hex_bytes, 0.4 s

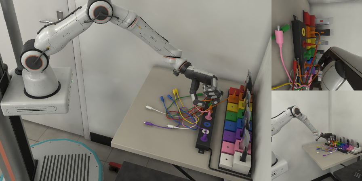R 354 839 993, 11 59 -80, 99 -16 2, 14, tips 25 41 155, 25 90 157, 9 62 108, -14 57 94, -30 56 83. Base. Camera 919, 1 61 79, 100 -2 0

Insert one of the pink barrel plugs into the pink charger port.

7E96EE6687EFAFE874F347FD8417EB80D7C67E18017F47BB8007FD7E87FB7F77F1800800800
